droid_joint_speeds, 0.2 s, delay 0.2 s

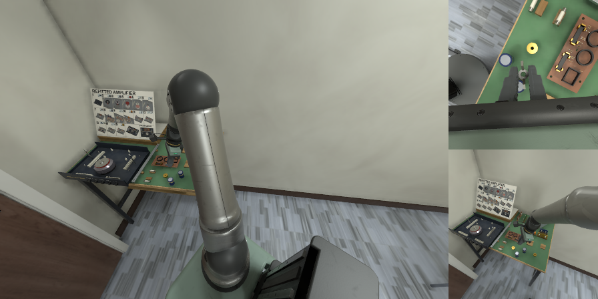R joints 35 24 9 112 25 47 73, 492 -141 118, 17 33 -93, 89 -46 -1, 14. Torso joints 476. Camera -19 85 689, 43 -57 -70, -80 -60 0

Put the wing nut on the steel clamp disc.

[-0.49, 0.26, -0.11, -0.46, -0.04, -0.08, 0.75, 1.00, 0.000]
